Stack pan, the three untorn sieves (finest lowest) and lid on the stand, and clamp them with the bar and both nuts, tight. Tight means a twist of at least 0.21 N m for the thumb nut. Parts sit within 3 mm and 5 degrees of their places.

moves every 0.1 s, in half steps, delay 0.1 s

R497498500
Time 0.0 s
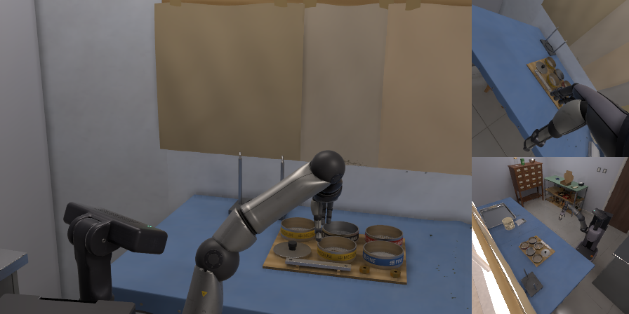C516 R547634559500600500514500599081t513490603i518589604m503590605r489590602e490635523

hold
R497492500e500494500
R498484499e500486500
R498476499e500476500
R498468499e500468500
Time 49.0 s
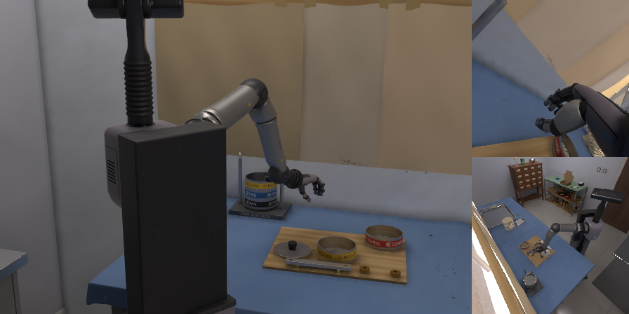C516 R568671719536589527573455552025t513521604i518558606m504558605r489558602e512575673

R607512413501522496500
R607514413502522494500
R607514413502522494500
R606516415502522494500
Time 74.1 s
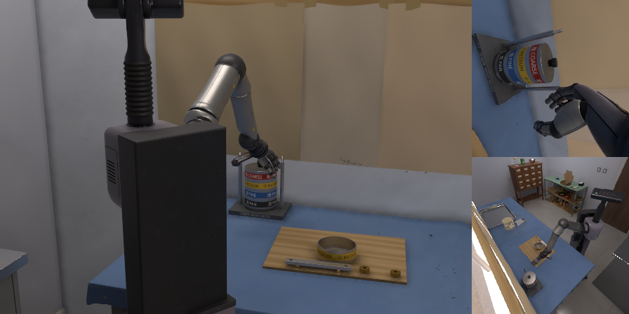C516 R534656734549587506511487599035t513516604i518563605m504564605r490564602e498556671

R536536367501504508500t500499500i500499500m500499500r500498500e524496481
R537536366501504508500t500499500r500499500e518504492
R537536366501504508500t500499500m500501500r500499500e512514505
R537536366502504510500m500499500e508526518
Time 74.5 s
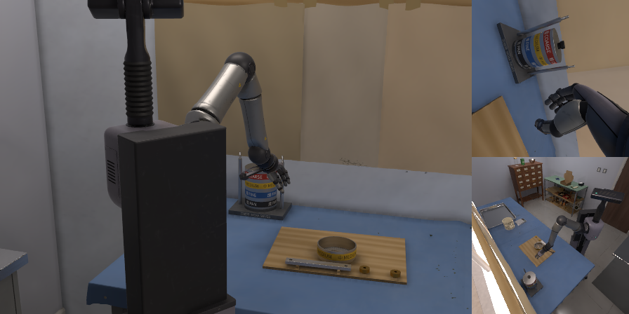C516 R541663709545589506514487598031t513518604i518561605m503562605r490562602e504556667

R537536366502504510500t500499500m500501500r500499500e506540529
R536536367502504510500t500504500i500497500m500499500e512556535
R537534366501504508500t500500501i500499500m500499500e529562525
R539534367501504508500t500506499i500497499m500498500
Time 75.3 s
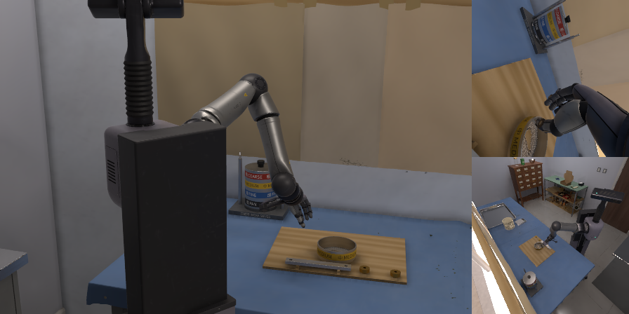C516 R553675667536593506519487597028t513520604i518560605m503561605r490561602e513573671

R530546389
R519552424
R510556458
R502546486
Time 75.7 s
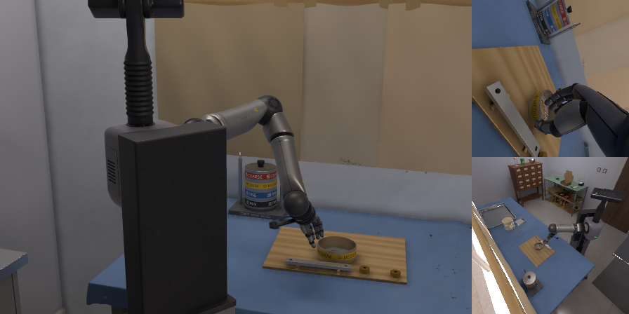C516 R559683648533594506521486597030t512518605i518560605m503560605r490561602e525590666

R498532496
R498516499
hold
R497502500
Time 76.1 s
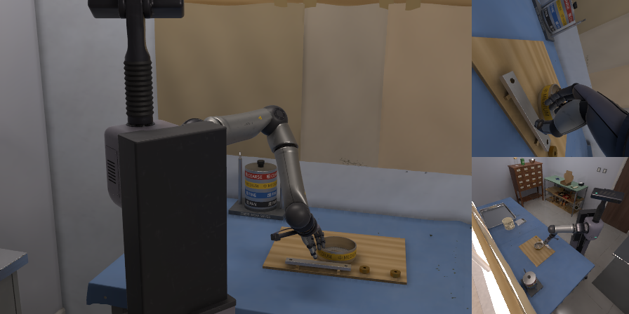C516 R559689647533594506521486597030t512518605i518560605m503560605r490561602e526593664

hold
hold
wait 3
R497498503
hold
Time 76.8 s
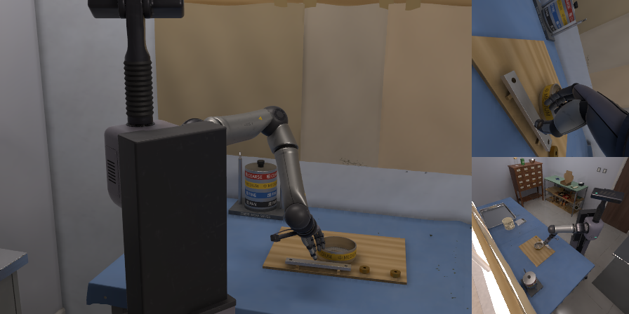C516 R559689647533594506521486597030t512518605i518560605m503560605r490561602e526593664

hold
hold
R497510500
R496522502
R496534502
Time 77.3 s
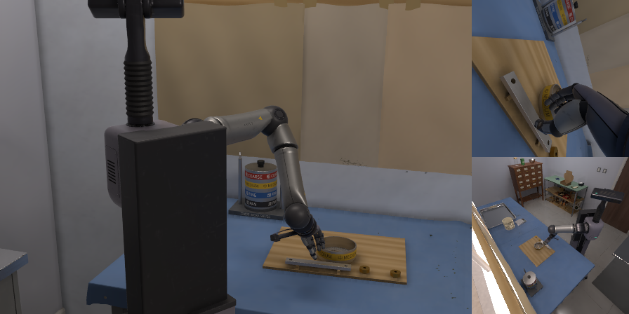C516 R559690647533594506521486597030t512518605i518560605m503560605r490561602e527594664

R497538500
R497536500
R497530500
hold
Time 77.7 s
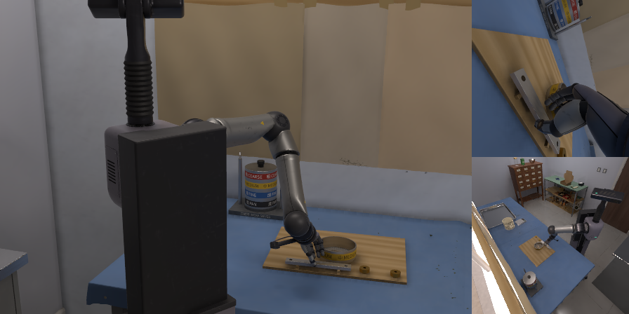C516 R559696647533594506521486597030t512518605i518560605m503560605r490561602e528599662

hold
hold
Rt500504500i500496500m500496500r500496500
Rt500505500i500495500
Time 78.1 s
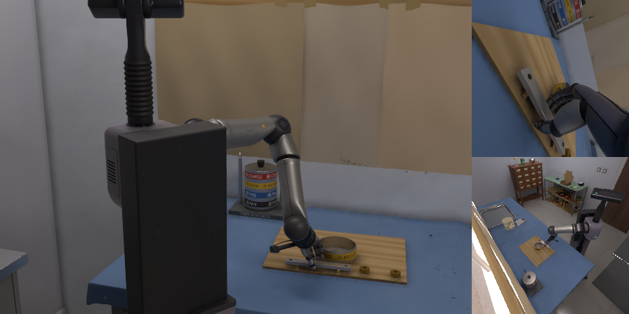C516 R559698647533594506521486597030t512518605i518560605m503560605r490561602e529599662

Rt500505500i500495500m500496500r500496500
Rt500505500i500495500m500495500r500496500
Rt500501500i500499500m501500500r500494500
Rt501508498i500496499m500499500
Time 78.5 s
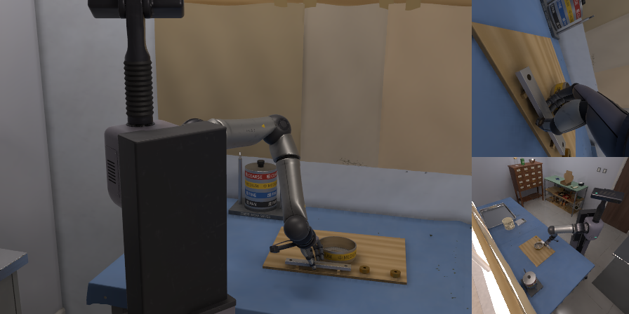C516 R559698647533594506521486597022t513522605i518556606m503556605r490556602e529599662

Rt502516495i499492497m500497498
Rt502520493i499489496m500495498
Rm500495498r500497499
R499486502i500487497m500493498
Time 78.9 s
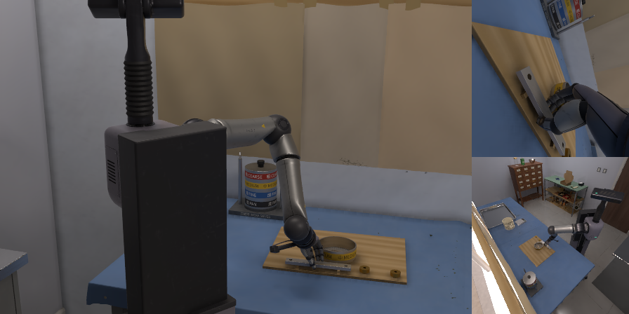C516 R559698647533594506521486597019t513524604i517556605m503556605r490553602e529599662

R497470500r500496499
R497450500t501518494i500487496
R497438500
R497440500
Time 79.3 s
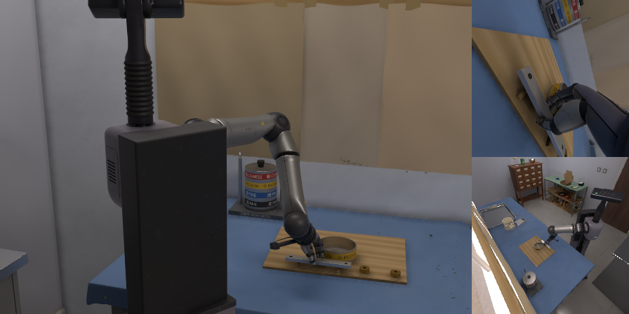C516 R559694647533594506521486597019t514524604i518555606m503555605r489551602e528597663

R497452500
R497470500
hold
hold
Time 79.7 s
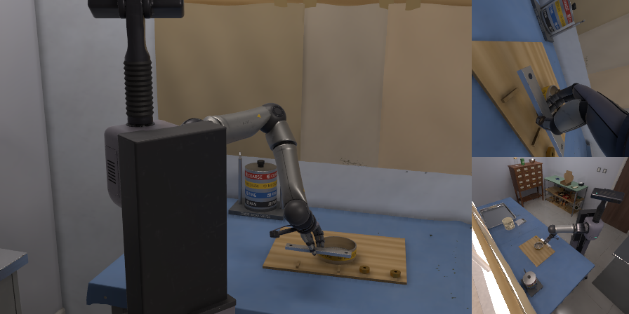C516 R559686647533594506521486597019t514524604i518555605m503555605r489551602e525591666

Rt500520493m501495498
hold
hold
R495492515e497482500
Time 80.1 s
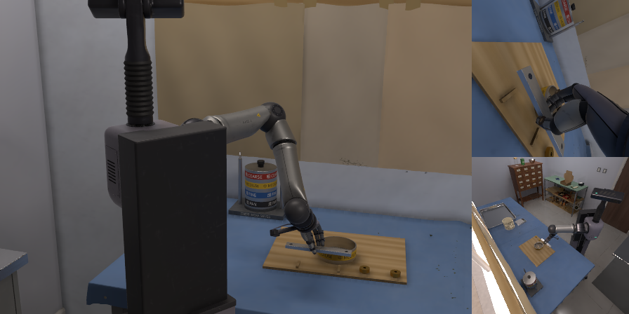C516 R559686647533594506521486597019t513524604i518555605m504555605r489551602e525591666

R490484533
R480474562499500502500
R472466584
R465458607
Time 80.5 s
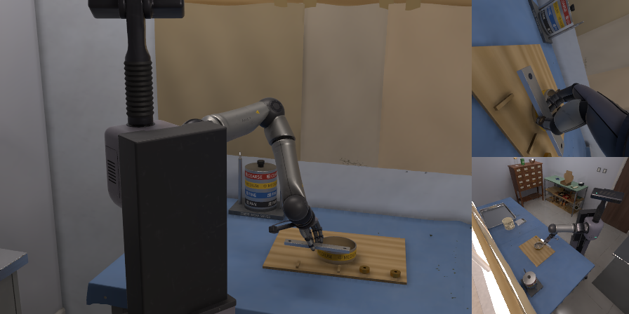C516 R557683654533594506521487597019t513524604i518555605m504555605r489551602e521583668

R460454619498500499500
R459450623t499519493r501497499e424418527
R458450625e421426524
R459450626
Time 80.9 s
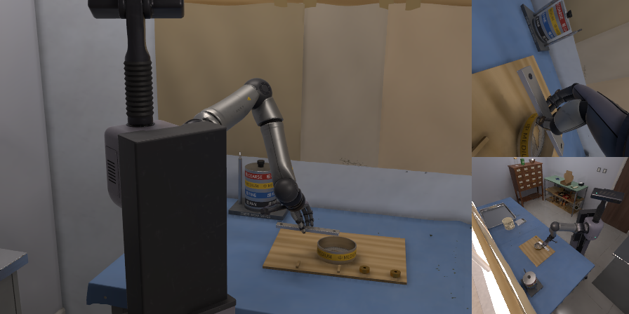C516 R552677670533594505522487597019t513523604i518555605m504555605r489551602e513573671

R459450626
R459450626500500500500
R459450626t500520494i499490497
R459450626498502499500
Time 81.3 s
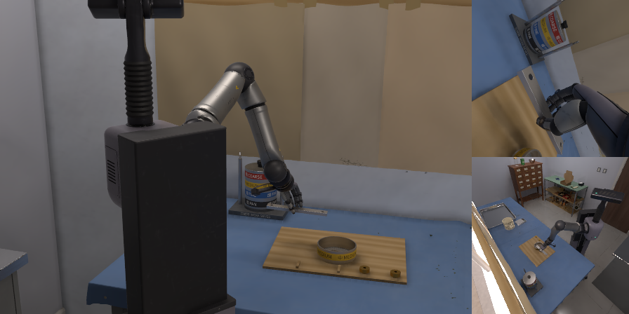C516 R545668694533594504522488597019t512523604i518554605m504555605r490552602e498560674

R459450626
R459450626
R458450625499500502500
R459448626
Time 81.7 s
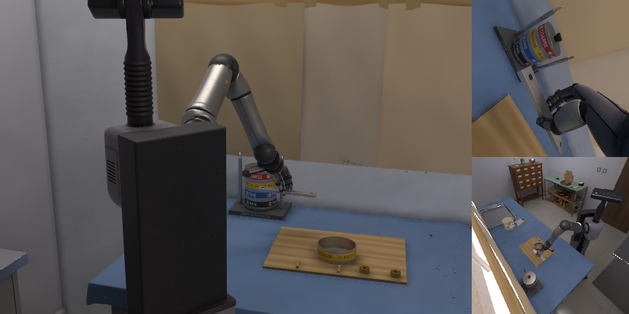C516 R539660715534594503523489597019t512523605i518555605m504555605r490552602e488556675

R459448626500500500500
R459448626
R459450623
R459450623500500500500
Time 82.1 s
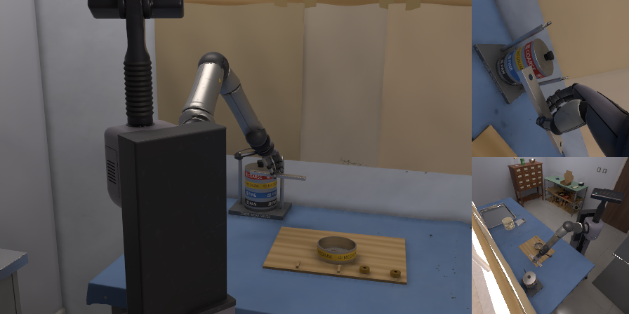C516 R533653734533594502523489597019t512523605i518555605m504555605r490552602e483556676

R462452620
R463454613500502500500
R466456603
R469460597
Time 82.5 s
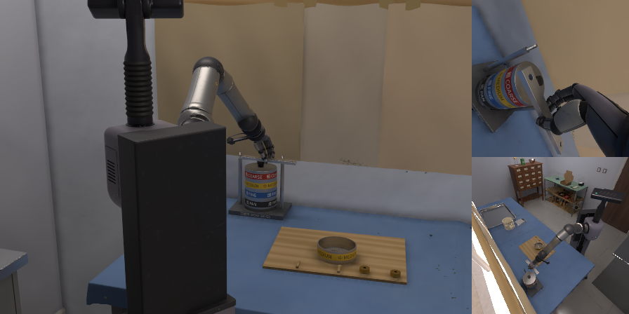C516 R527646755533594502523490597019t512523605i518555605m504555605r490552602e480560680

R471464589
R478486568
R485506545
R492518522
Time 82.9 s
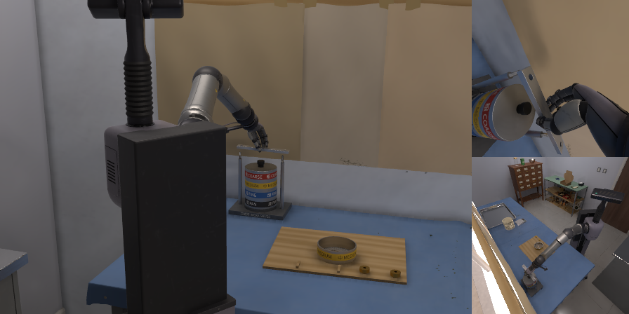C516 R522641770533594501524490597019t512523605i518555605m504555605r490552602e479568684

R496516507
R497510500
hold
hold
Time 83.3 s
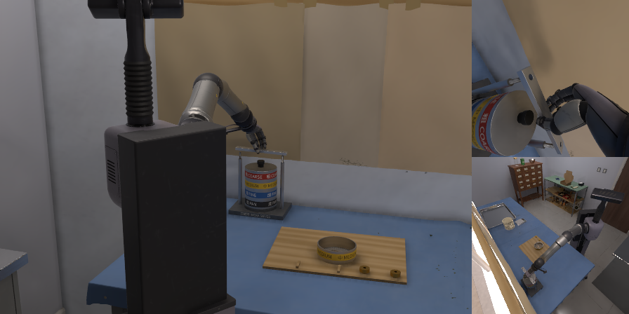C516 R522644773533594502524490597019t512523605i518555605m504555605r490552602e479572686

Rt501520493m499495498r500496498
R500496497
R500496497498500499500
hold
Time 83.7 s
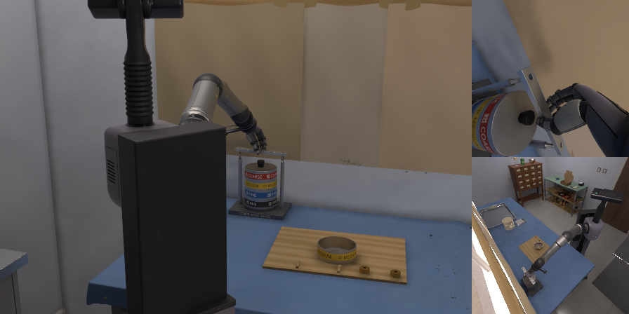C516 R522644773533594502524490597019t513523604i518555605m503555605r489551602e479573686

hold
hold
R497502497500502497500
R495508496500504494500
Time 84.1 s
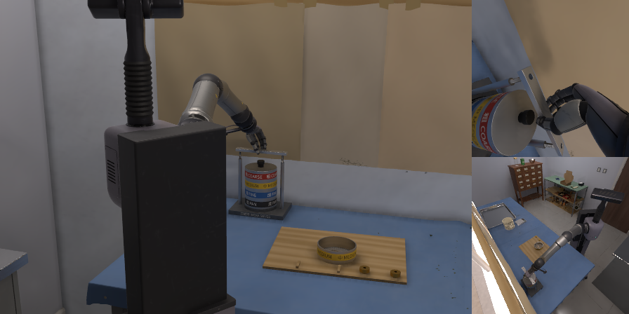C516 R522644773534594501524490597019t513523604i518555605m503555605r489551602e479573686

R495512496
R498514496500504497500
R498518496
R500522497
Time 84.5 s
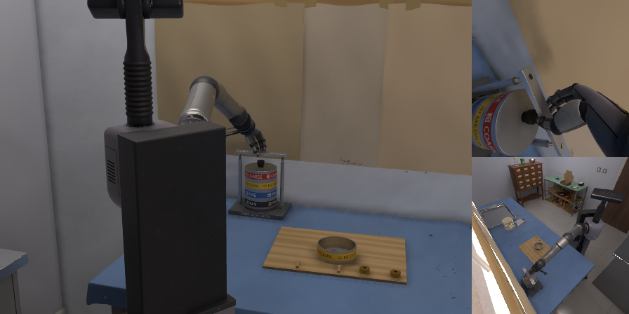C516 R521647773536593500526490596019t513523604i518555605m503555605r489551602e477575687

R500522497
R500522497t500515496i500492498m501497499r501497499
R500514497t500505499i500497500m500499500r500499500
Rt500499500i500501500m500501500r500501500
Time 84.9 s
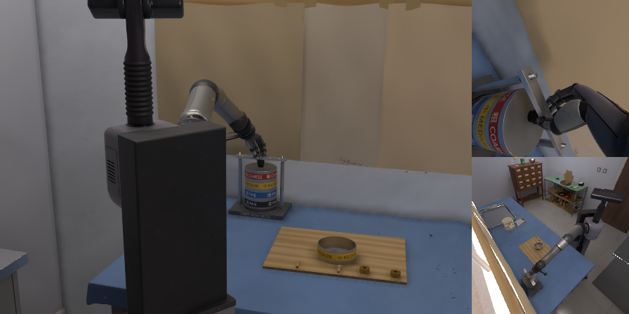C516 R521651773536593500526490596020t513523605i518555605m503555605r490551602e476577688

Rt500498500i500502500m499502500r500502500
Rt500497500i500503500m500503500r500504500
Rt500496500i500504500m500504500r500505500
Rm500503500r500505500
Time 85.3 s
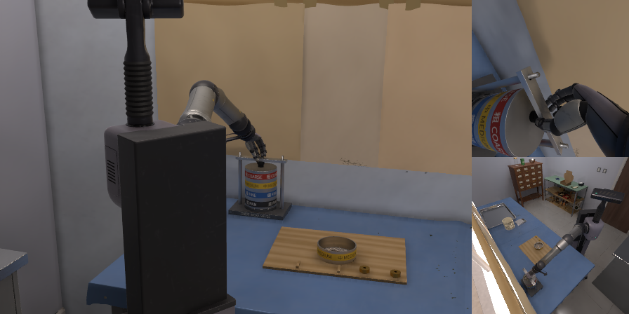C516 R522651773536593500526490596027t513520605i518559606m503559605r490555602e476578688

Rr500506500
hold
Rm501500500
hold
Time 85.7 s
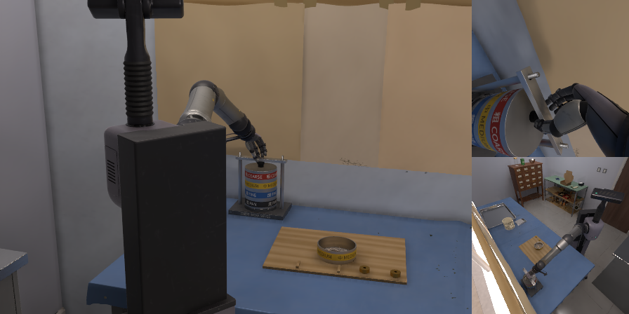C516 R522651773536593500526490596030t513517605i518560606m503560605r490561602e476578688

hold
Rt500501500
hold
R498498496
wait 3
R498480496i500499500m500499500r500499500
R499464492
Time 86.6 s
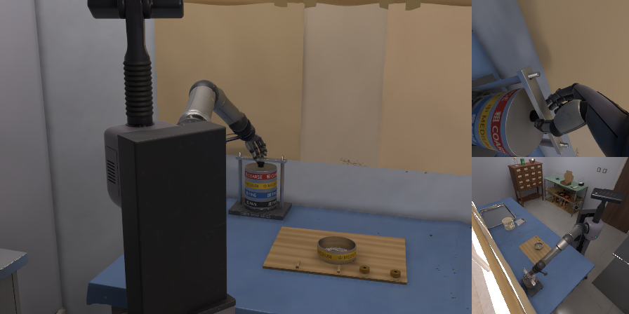C516 R521651773536593500526490596029t513518605i518560606m504560605r490561602e476578688

R504444480502504501500
R512440462502512501500i500501500m500501500r500501500
R528462437505522504500
R542492415506534505500t500499500
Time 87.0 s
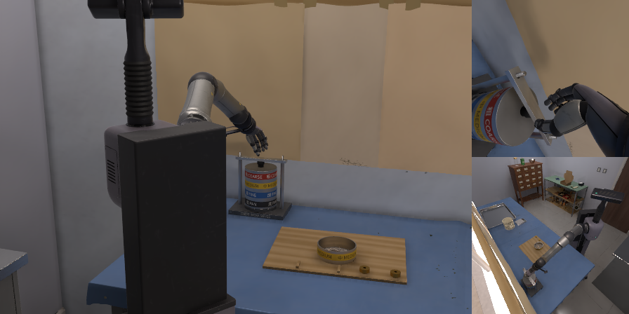C516 R523644769535594499529490595029t513518605i518560606m504560605r490561602e475572686

R554516401506540505500m500501500
R558524397506542505500i500501500m500501500r500501500
R559528392509542505500t500499500
R560530391509544505500t500499500i500501500m500501500r500502500
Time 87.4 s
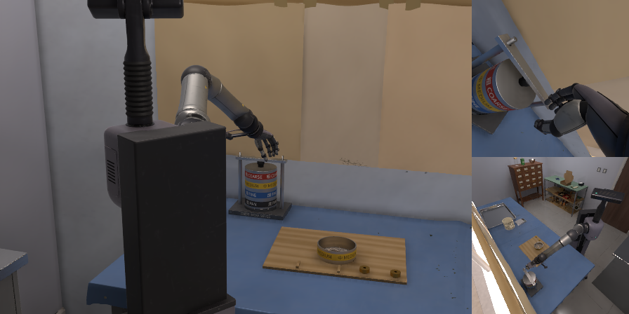C516 R532647751531595495552487584031t513517605i518561606m504561605r490562602e470566683

R561532386509546505500r500501500
R561532386508546507500t500498500i500501500m500502500r500501500
R563534385508546507500m500501500r500501500
R566534385508546507500i500502500m500501500
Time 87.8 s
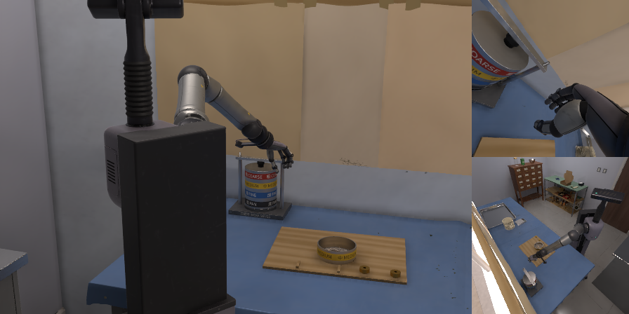C516 R543652732526596493573486567034t513516605i518562606m503563605r489563602e469567684

R566534385508546507500r500501500
R566534385508546507500t500499500m500501500r500501500
R564534383508548507500m500501500r500501500
R564534383508548507500t500498500i500501500m500502500r500502500
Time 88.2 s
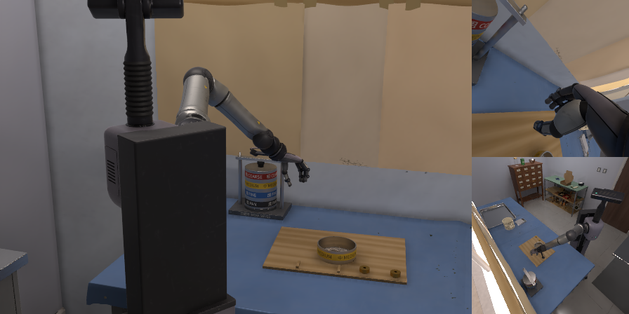C516 R554658713520598491588486545036t513515605i518564606m503564605r489564602e474568685

R563534385509546505500r500501500
R563534385509546505500t500498500i500502500r500501500
R564534383509546505500r500501500
R564534383508546507500m500501500
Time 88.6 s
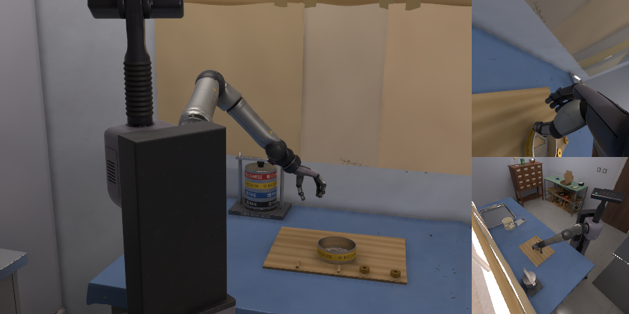C516 R564664694514599492597488519040t512513605i518566606m503565605r489566602e484571684

R564534383508546507500
R563534385508546507500
R563534385508546507500
R561534384509546505500
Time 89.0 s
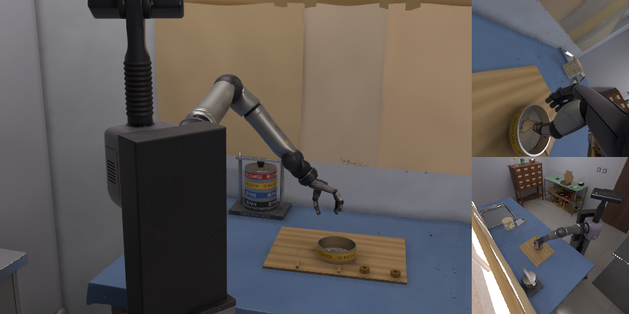C516 R574670678508599493599491495041t512513605i518566606m503566605r489566602e494573682

R563534382509546505500
R564534383509546505500
R564534383508546507500
R563536385508544507500
